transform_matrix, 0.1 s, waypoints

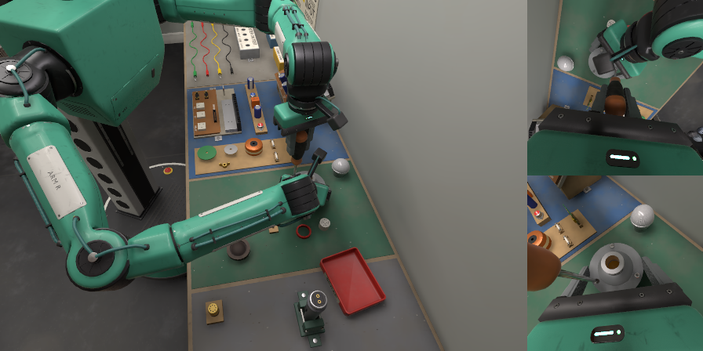R 673 -89 852, 1 70 -72, 100 -2 -1, 98. L 637 -105 1006, 0 1 -100, -73 -68 -1, 29. Base. Camera 709 -579 1497, -19 59 -78, 95 32 0
right matrix: 0.020 1.000 0.012 0.673 0.716 -0.023 0.698 -0.089 0.698 -0.006 -0.716 0.852; gripper: 0.098
left matrix: 0.680 -0.733 0.003 0.637 -0.733 -0.680 0.008 -0.105 -0.004 -0.008 -1.000 1.006; gripper: 0.029
base: 0.000 0.000 0.000

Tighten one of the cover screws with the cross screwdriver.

right matrix: 0.018 1.000 0.014 0.674 0.719 -0.023 0.694 -0.088 0.694 -0.003 -0.720 0.853; gripper: 0.088
left matrix: -0.231 -0.973 -0.005 0.637 -0.973 0.231 0.011 -0.105 -0.010 0.008 -1.000 1.004; gripper: 0.000
